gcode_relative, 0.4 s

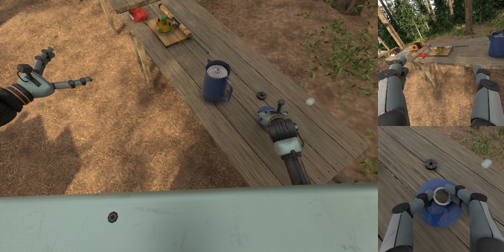R 503 -384 81, 69 -33 -64, -29 -94 17, 26, tips 0 -22 146, 12 15 145, -12 26 147. L 576 390 303, 86 -48 -18, -51 -79 -35, 126, tips 0 75 145, 12 -74 147, -12 -74 147. Base. Camera 116 -2 714, 47 -2 -88, -4 -100 0

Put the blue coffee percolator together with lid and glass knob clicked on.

T1 G91 G1 X46.9 Y44.0 Z56.1 A-0.1 B0.3 C9.5 S11.4
T1 M100 (thumb) 0.0 1.4 -0.5
T1 M100 (middle) 0.0 -1.4 -1.1
